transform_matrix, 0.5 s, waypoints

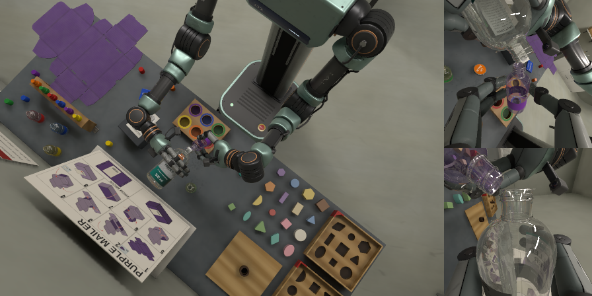R 659 51 289, 18 98 0, 2 0 100, 11, tips 0 -18 143, 12 10 143, -12 9 142. L 552 30 253, 11 -77 -63, -64 -54 54, 30, tips 0 24 144, 12 -24 146, -12 -24 146. Base. Camera 659 202 1303, -13 -10 -99, -62 78 0
right matrix: -0.983 0.019 0.181 0.659 0.181 -0.003 0.983 0.051 0.020 1.000 0.000 0.289; gripper: 0.011; thumb: 0.000 -0.018 0.143; index: 0.012 0.010 0.143; middle: -0.012 0.009 0.142
left matrix: 0.760 -0.641 0.107 0.552 -0.348 -0.540 -0.766 0.030 0.549 0.545 -0.634 0.253; gripper: 0.030; thumb: 0.000 0.024 0.144; index: 0.012 -0.024 0.146; middle: -0.012 -0.024 0.146
base: 0.000 0.000 0.000

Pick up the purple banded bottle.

right matrix: -0.983 -0.019 0.181 0.657 0.181 0.008 0.984 0.052 -0.020 1.000 -0.004 0.290; gripper: 0.000; thumb: 0.000 -0.002 0.137; index: 0.012 0.000 0.140; middle: -0.012 0.006 0.141
left matrix: 0.760 -0.642 0.107 0.552 -0.348 -0.540 -0.766 0.030 0.549 0.544 -0.634 0.253; gripper: 0.016; thumb: 0.000 -0.006 0.131; index: 0.012 0.000 0.137; middle: -0.012 0.000 0.137
